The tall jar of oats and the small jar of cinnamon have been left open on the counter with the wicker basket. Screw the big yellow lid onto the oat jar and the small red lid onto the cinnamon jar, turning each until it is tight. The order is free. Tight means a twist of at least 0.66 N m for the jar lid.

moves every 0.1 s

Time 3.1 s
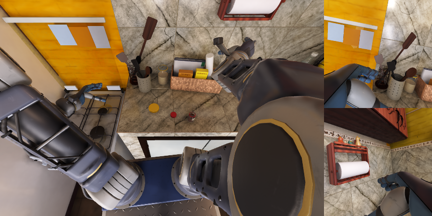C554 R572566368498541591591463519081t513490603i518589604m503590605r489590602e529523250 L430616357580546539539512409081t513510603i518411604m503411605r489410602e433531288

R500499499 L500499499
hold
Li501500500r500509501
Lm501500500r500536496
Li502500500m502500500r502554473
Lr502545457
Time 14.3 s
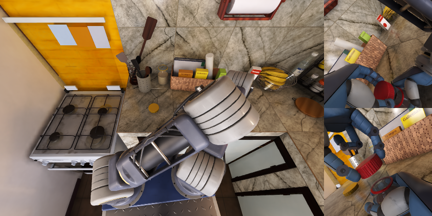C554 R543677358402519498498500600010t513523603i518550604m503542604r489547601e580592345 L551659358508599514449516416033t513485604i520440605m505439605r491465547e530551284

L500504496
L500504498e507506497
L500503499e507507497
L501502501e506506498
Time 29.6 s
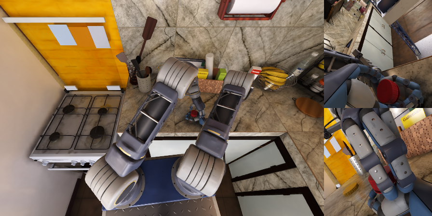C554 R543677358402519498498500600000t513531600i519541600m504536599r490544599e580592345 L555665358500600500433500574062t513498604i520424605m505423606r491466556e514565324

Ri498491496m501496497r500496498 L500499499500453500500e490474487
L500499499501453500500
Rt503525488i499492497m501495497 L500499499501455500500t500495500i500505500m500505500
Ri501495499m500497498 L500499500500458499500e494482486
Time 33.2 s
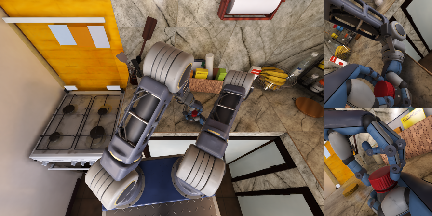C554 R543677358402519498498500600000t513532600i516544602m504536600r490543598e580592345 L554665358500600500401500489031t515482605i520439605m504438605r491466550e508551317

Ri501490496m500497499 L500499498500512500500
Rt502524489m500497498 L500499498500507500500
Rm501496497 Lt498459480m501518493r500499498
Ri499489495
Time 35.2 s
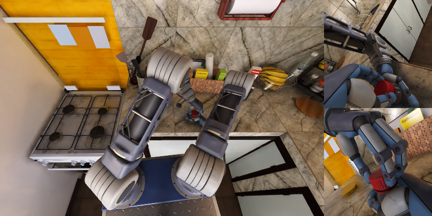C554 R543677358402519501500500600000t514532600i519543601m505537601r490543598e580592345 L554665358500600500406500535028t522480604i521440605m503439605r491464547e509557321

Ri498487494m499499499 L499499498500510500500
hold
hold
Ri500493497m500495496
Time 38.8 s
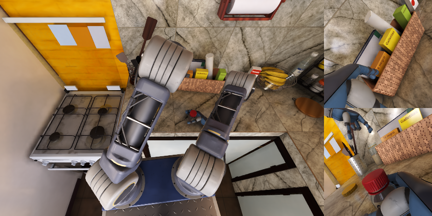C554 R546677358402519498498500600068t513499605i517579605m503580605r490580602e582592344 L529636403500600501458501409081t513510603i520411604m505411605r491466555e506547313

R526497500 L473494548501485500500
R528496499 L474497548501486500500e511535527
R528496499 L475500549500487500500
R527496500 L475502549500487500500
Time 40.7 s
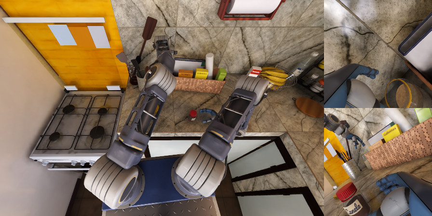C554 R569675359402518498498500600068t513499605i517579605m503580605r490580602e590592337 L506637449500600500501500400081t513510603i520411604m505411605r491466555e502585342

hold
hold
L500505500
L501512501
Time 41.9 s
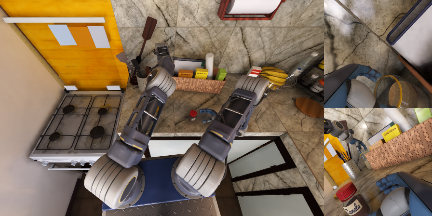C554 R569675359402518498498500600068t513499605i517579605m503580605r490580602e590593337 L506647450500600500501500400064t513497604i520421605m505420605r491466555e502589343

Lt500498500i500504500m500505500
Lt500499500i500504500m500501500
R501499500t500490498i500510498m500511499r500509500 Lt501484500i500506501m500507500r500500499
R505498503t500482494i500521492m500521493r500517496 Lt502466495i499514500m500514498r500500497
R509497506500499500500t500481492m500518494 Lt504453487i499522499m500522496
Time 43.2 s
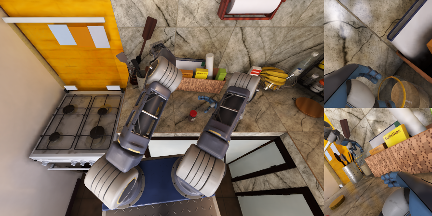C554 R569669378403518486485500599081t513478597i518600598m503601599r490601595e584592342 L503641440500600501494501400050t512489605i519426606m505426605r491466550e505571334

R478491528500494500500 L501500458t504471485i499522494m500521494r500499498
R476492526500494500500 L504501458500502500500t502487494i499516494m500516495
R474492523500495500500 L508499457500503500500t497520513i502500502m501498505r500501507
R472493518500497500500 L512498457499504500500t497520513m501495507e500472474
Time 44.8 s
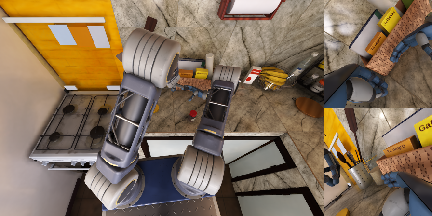C554 R543663396405518473473500596081t513478597i518600598m503601599r490601595e568590350 L521648390500600501480501402000t513462604i520456605m505458605r491466553e498542311

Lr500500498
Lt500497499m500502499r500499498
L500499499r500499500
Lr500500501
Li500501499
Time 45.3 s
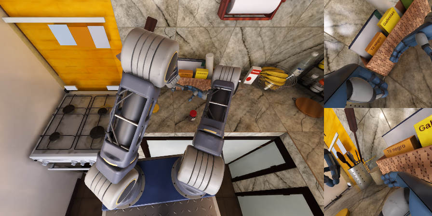C554 R543663396405518473473500596081t513478597i518600598m503601599r490601595e568590350 L521647390500600501480501402000t513463605i520456606m505458606r491465551e498541311

Lm499501499
hold
Lt500496498m500502499
Li499502499
L499499500t500499500i500499500m500499500
L497497504500499500500t499517503i503483503m501483503r500500501
L495495509t499539501i501467502m501462502r500500503
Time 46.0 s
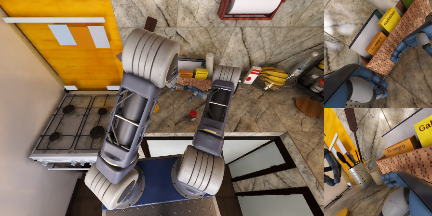C554 R543663396405518473473500596081t513478597i518600598m503601599r490601595e568590350 L521647391500600500480501402000t513465605i521452606m505454606r491466552e499542311

L494494513500499500500t500546498i501463500m500461500r500501503
L492492518500498500500i499470496
L491491522500497500500i498484497m499484497
L489489526500497500500m500492498e520516505
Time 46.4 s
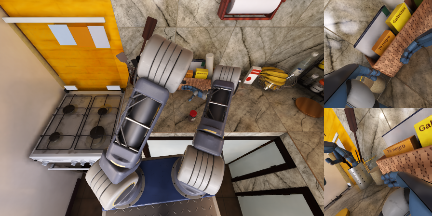C554 R543663396405518473473500596081t513478597i518600598m503601599r490601595e568590350 L518644399500600500483500401081t513508604i521414605m505415606r491467555e506546311

L488489528500497500500
L489490530500497500500
L489491531500497500500
L490492532500497500500
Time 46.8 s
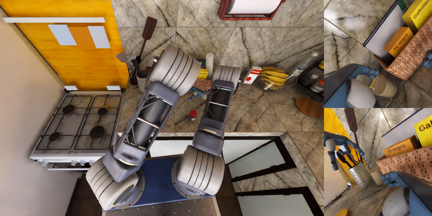C554 R543663396405518473473500596081t513478597i518600598m503601599r490601595e568590350 L513640412500600499487500401081t513511603i520411604m505410605r491467555e511554316

L491493533500497500500
L491495533500496500500
L492496533501496500500
L493497533501497500500
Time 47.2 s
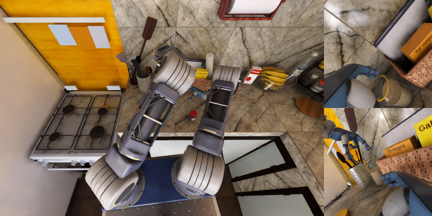C554 R543663396405518473473500596081t513478597i518600598m503601599r490601595e568590350 L510638427500600499493499400081t513511603i520411604m505410605r491467555e512564325

L494498533501497500500
L495498532500497500500
L496499529500497500500
L496500525501497500500
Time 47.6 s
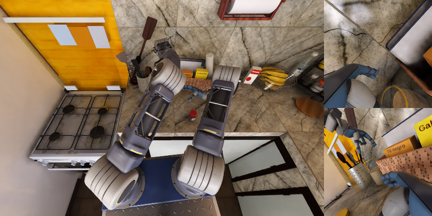C554 R543663396405518473473500596081t513478597i518600598m503601599r490601595e568590350 L508638441500600499497499400081t513511603i520411604m505410605r491467555e507577336

L497500520
L497499515501499499500
L498499510
L499499506500499500500
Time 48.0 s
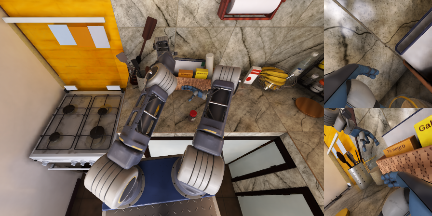C554 R543663396405518473473500596081t513478597i518600598m503601599r490601595e568590350 L507638449500600500499500400081t513511603i520411604m505410605r491467555e502585342

hold
hold
hold
hold
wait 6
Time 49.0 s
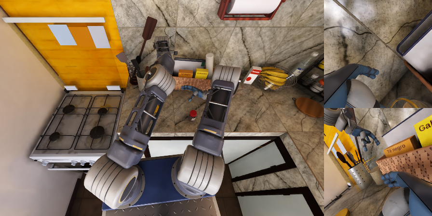C554 R543663396405518473473500596081t513478597i518600598m503601599r490601595e568590350 L507639450500600499500499400081t513511603i520411604m505410605r491467555e501587343

L497500492500501500500
L495502484501503500500e513482489
L494504477501504499500e515476484
L494507474500505500500e510475484
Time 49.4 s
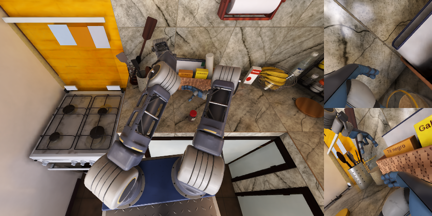C554 R543663396405518473472500596081t513478597i518600598m503601599r490601595e568590350 L505640444500600500496500400081t513511603i520411604m505410605r491467555e505580338

L495512480
L497516488500502500500
L498515495
L499512498
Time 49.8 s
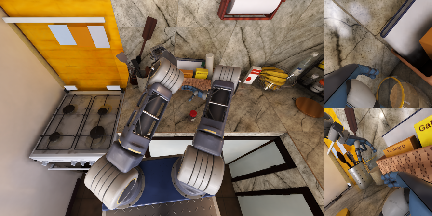C554 R543663396405518473473500596081t513478597i518600598m503601599r490601595e568590350 L504645439500600500493500400081t513511603i520411604m505410605r491467555e506575335

L500507499
hold
hold
L499499498t500491502i500506501m500505500
Lt500490502i500508501
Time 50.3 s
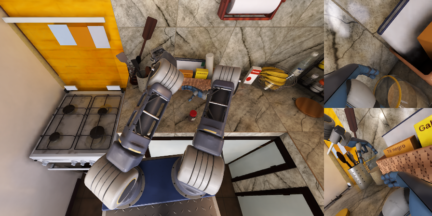C554 R543663396405518473473500596081t513478597i518600598m503601599r490601595e568590350 L504648439500600500493500400081t513509603i520413605m505411605r491467555e506576336

Lt500491501i500507501m500505500
Lt500495500i500505500m500505500
Lt500496500i500505500m500505500
Lt500495500m500505500
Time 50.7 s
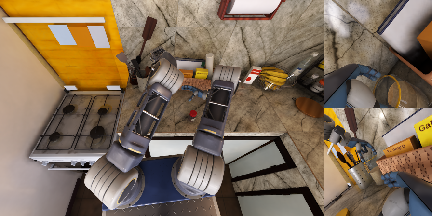C554 R543663396405518473473500596081t513478597i518600598m503601599r490601595e568590350 L504648439500600500493500400067t513500604i520422605m505418605r491467555e506576336

Lt500495500i500505500m500505500
Lt500495500i500499500m500505500
Lt499500500i500499500m500505500
Lt500493500i499504500m500503500
Lt501475498i499514500m500511499r500499498
Lt503459491i499521499m500519497r500500497
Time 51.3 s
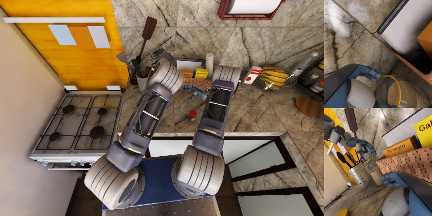C554 R543663396405518473473500596081t513478597i518600598m503601599r490601595e568590350 L504648439500600500493500400059t513495605i520424605m505423605r491466554e506576336

Lt503455488i498523498m500522496
Lt503455486i498524497m500523495r500500498
Lm499524495r500500498
Lr500500498
Lr500500498
L499498499
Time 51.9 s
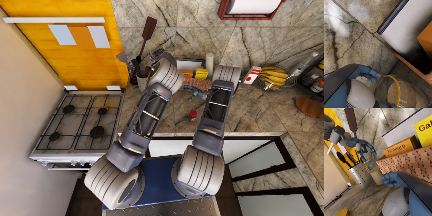C554 R543663396405518473473500596081t513478597i518600598m503601599r490601595e568590350 L504648439500600500493500400057t513494605i520425605m504423605r491466551e506576336

L499493497r500499498
L499488494
L499486489
L497488483i498524497r500499498
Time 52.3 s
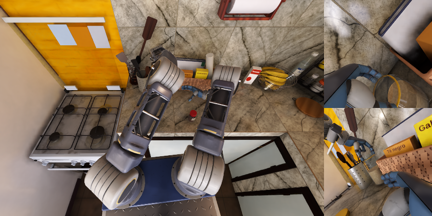C554 R543663396405518473473500596081t513478597i518600598m503601599r490601595e568589350 L503646437500600500493500400057t513494605i520425605m504423605r491465549e507572334

L497489475500501500500
L498492470
L501494467500501500500
L504496466500502500500e502477481
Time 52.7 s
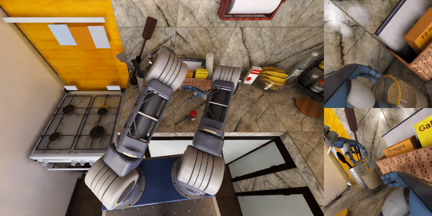C554 R543663396405518473472500596081t513478597i518600598m503601599r490601595e568589350 L503644425500600500492500400057t513494605i520425605m504423605r491465547e506561326

L509496466500503500500e501478480
L512497465500503500500e498478480
L515497465500503500500e498479481
L516498466500503500500e498481481
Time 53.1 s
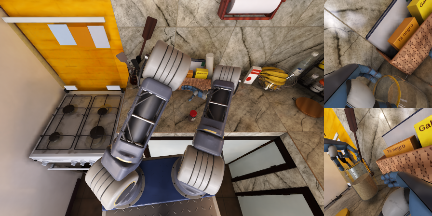C554 R543663396405518473472500596081t513478597i518600598m503601599r490601595e568589350 L508643410500600500487500401057t513494605i520425605m504423605r491465547e506551317

L518498467500503500500
L519498468500503500500
L520498470500503500500
L519499473
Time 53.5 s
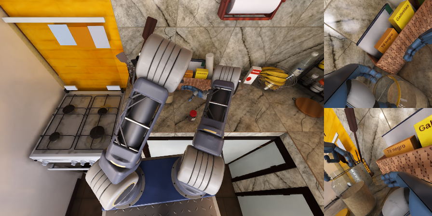C554 R543663396405518473472500596081t513478597i518600598m503601599r490601595e568590350 L515644398500600500483500401057t513494605i520425605m504423605r491465547e504544310

L514502479500502500500
L509504486
L503507492
L502507495
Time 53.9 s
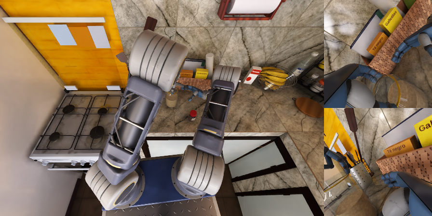C554 R543663396405518473473500596081t513478597i518600598m503601599r490601595e568590350 L521646391500600500481500402057t513494605i520425605m504423605r491465547e501542309

hold
L500499498
hold
hold
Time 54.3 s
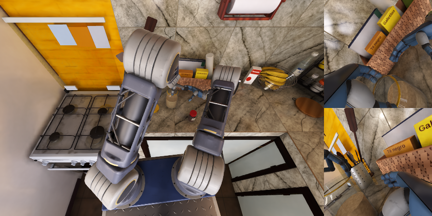C554 R543663396405518473473500596081t513478597i518600598m503601599r490601595e568590350 L521648390500600500481500402057t513494605i520425605m504423605r491465547e499542311

R492500498 L500500499t502466493i498519499m501518497r500499500
R485501496 Lt500488499i499506500m501506499r500499500
R478502494 L499500498t500501500i500499500m500499500r500501500
R473503492 Lt500503500i500497500m499497500r500501500
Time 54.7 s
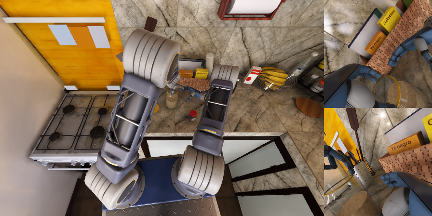C554 R538664395405518473473500596081t513478597i518600598m503601599r490601595e566588351 L521648390500600500481500402060t513495604i520424605m505422605r491464547e498542311

R471503491e483496505 Lt500504499i500495500m499495500
R472503491 Lt500518497i500489499m500487500r500501504
R472503491 Li500491499m501489500r500501506
R474503492t500502501i500494503m500495503r500495503 L499498499t500512499m501493500r500501506
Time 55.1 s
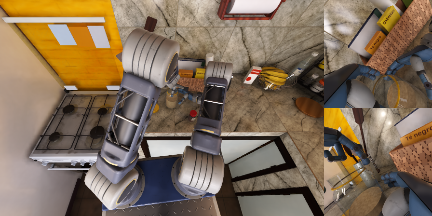C554 R527666392405518473473500596081t513478597i518600598m503601599r490601595e559586353 L521648390500600500481500402078t513505604i520415605m504414605r491466549e498542311

R480502493t500505503i500494504 L496493498t500502500i500497500m501499500r500500505
R486501495m500495503 L492487497r500500503
R492500497i500496503m500495503r500496503 L483485494t500498501
Rt500502501i500494504m500496503r500496503 L474488491500499500500r500500501
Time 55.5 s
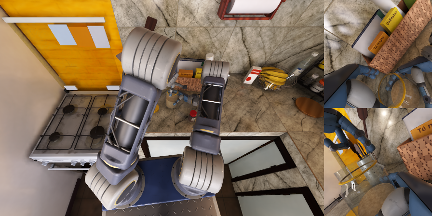C554 R519667390405518473472500596081t513483600i517595601m503595602r490596599e556586354 L518644389500600500481500402081t513512603i520411604m505410605r491466555e497539308

Ri500498501m500495503r500496503 L473496491e463489505
Rt500498499m500495502r500494502 L477502492499499500500e462494510
Rt500497498m500494501r500494501 L480504494500499500500e467497509
Rm500495500r500494501 L480505494500499500500
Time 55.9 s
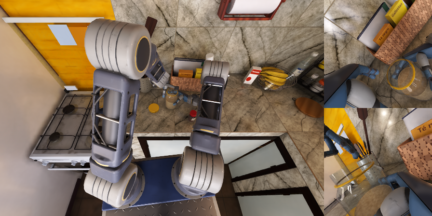C554 R519667390405518473472500596081t513482600i517590604m503589605r490589602e557586354 L507644386500600500483500402081t513511603i520411604m505410605r491466555e482536311

Rm500495500r500494500 L477510492500499500500
Rm500495500r500494500 L471520490500499500500e467506516
Rm500495500r500495500 L470531490500499500500e464514523
Rm500495500r500495500 L477538492
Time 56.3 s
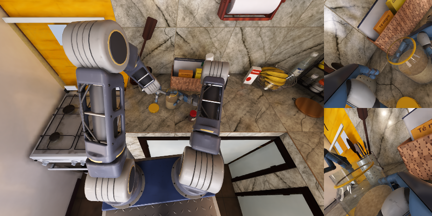C554 R519667390405518473472500596081t513481598i517590604m503582605r490582602e557586354 L496653383500600500484500401081t513511603i520411604m505410605r491466555e468539317

Rm500495500r500495500 L483540495
Rm500495500r500495500 L489536496
Rm500495500r500501500 L492529496
Rt500505502i500496501m500499500r500500501 L495520497
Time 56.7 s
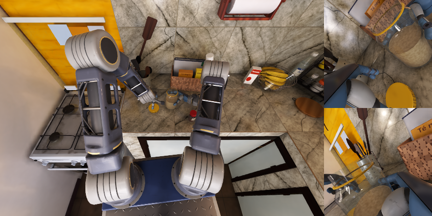C554 R519667390405518473473500596081t513480598i517590604m503578605r490579602e557586353 L490669381500600500484500401081t513511603i520411604m505410605r491466555e459549328

Rt500511504i500493502m500498500r500499500 L497512498
Rt500516505i500490503m500496500r500497500
Rt500510503i500495501m500495500r500499500 L499500499
Ri500495501m500494500r500497500
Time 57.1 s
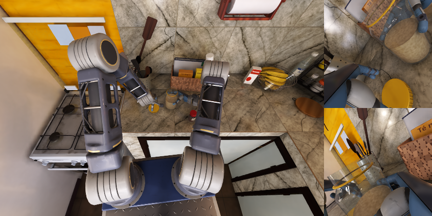C554 R519667390405518473472500596081t512487601i517586605m503579605r490580602e557586354 L490672381500600500484500401081t513511603i520411604m505410605r491466555e457552331

Rt500508502i500493502m500493500
L500502499
L500509499
L500515499
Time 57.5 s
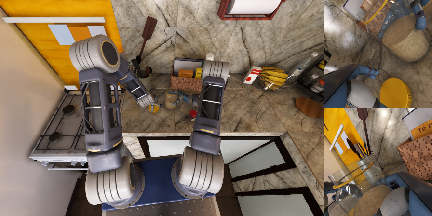C554 R519667390405518473473499596081t513488602i517585605m503579605r490580602e557586354 L490675381500600500484500401081t513511603i520411604m505410605r491466555e457554332

L500517499
L500517499t500495501i499508501m500505500
L500515498
L500510499t500496501i500507501m500505500
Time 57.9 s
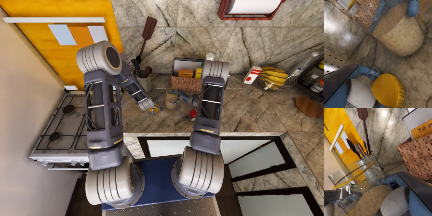C554 R519667390405518473473499596081t513488602i517585605m503579605r490580602e557586354 L490682381500600500484500401078t513507604i520418605m505414605r491466555e456560337

L500504499t500493501i500505500m500505500
Rt499506501m500492500r500495501 Li500505500m500505500
Lm500505500
Lt500501500i500499500m500505500
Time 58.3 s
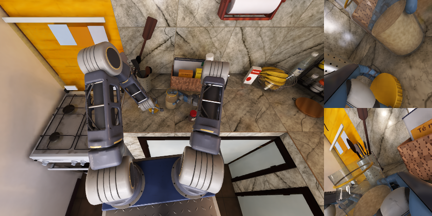C554 R519667390405518473473499596081t513488602i517585605m503579606r490580602e557586354 L490683381500600500484500401070t513503605i520421605m505419605r491466555e456561338

Lm500505500
Lm500505500
Lt500493501i500504500m500501500
Lt500485502i500507501m500503500r500500498
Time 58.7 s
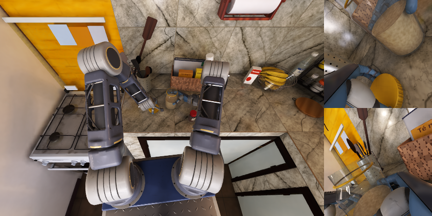C554 R519667390405518473473499596081t512488602i517585606m503579606r490579602e557586354 L490683381500600500484500401069t513503605i520422605m505422605r491466555e456561338

Lt501478501i500510500m500506499
Lt501482501m500508500r500500497
L499495499m500509499
L499487499501500500500i499510501r500500498e496492494
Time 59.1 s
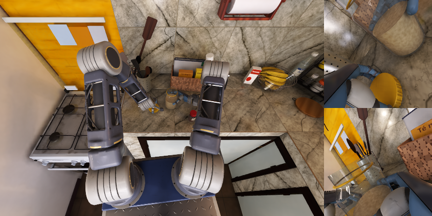C554 R519667390405518473473499596081t512488602i517585606m503579606r490579602e557586354 L490682381500600500484500401066t513500605i521422605m505421605r491466552e456561337

L500477499r500500498
L500466499501500499500
L500456499502501499500r500500498
L500450498
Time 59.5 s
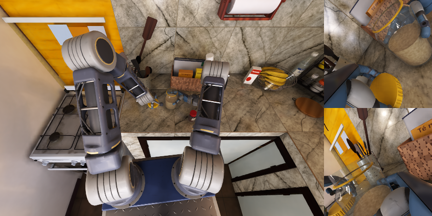C554 R519667390405518473472499596081t512488602i517585606m503579606r490579602e557586354 L490666381501600502484503401066t513501605i520422606m505422605r491466550e456550329

L500447498502500500500m500509500r500499498
L501446499502500500500
L507449501502501500500
L520456504502501500500t500484501r500499498
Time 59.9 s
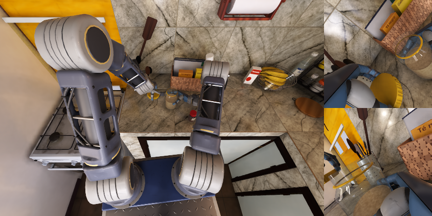C554 R519667390405518473472499596081t512488602i517585606m503579606r490579602e557586354 L492644382501600505483505402066t513501605i520422606m505422605r491465548e463534311

L533468507502500499500
L544485509503500499500
R500499499 L547499510
L543505509502501500500e529511511
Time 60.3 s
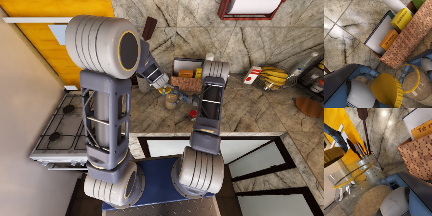C554 R519667390405518473472499596081t512488602i517585606m503579606r490579602e557586354 L511639386502600508483508402066t513501605i520423606m505422605r491464547e478533307

L535504507e520510510
L524503505
L514501502501500500500
L505500500
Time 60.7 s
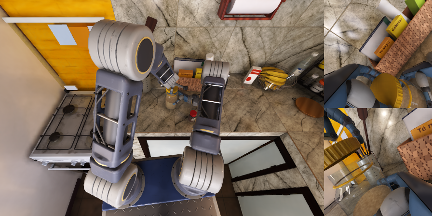C554 R519667390405518473473499596081t512488602i517585606m503579606r490579602e557586354 L520640388502600510482510402066t513501605i520423606m505422605r491464547e485536310

R499499499 L501499499
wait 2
L499500499
L500502498
R500499499 L500504498
